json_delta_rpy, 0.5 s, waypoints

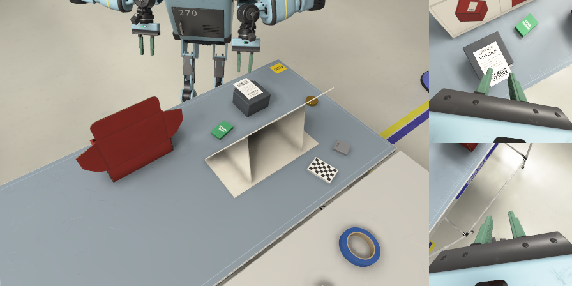R 445 -179 153, 44 -2 -90, 1 -100 3, 34. L 514 251 151, 44 3 -90, 1 -100 -3, 34. Base. Camera 1464 224 879, -60 -6 -80, -11 99 0

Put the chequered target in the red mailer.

{"right": {"position": {"x": 0.5, "y": 0.2, "z": -0.2}}, "left": {"position": {"x": 0.5, "y": 0.2, "z": -0.3}}, "base": {"forward": -35.4, "left": 89.2, "turn_left": -5.7}}
